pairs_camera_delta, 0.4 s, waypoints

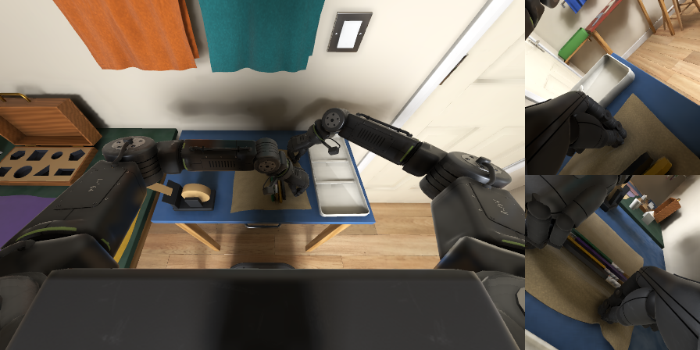R 119 -57 652, 0 53 85, -100 -2 2, 0, tips 13 37 105, 21 38 104, 5 37 105, -8 36 47, -18 35 43. L 110 57 581, 3 53 85, -100 -1 4, 0, tips 14 -38 105, 21 -40 105, 6 -38 105, -9 -36 47, -18 -35 43. Base. Head 0 58. Camera 1337, 0 -53 -85

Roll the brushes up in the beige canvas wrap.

R: position x=-2 y=-5 z=-7 rotation rx=+0.0 ry=+0.1 rz=+0.0 thumb thumb_x=+2 thumb_y=+20 thumb_z=-8 index index_x=-4 index_y=-8 index_z=-3 middle middle_x=-1 middle_y=-8 middle_z=-5 ring ring_x=+0 ring_y=-1 ring_z=+0 little little_x=+1 little_y=-1 little_z=+1 | L: position x=-1 y=-4 z=-7 thumb thumb_x=+2 thumb_y=-21 thumb_z=-8 index index_x=-5 index_y=+10 index_z=-5 middle middle_x=-2 middle_y=+9 middle_z=-5 ring ring_x=+0 ring_y=+0 ring_z=+0 little little_x=+0 little_y=+1 little_z=+0 | base forward=+0 left=+0 turn_left=+0.0
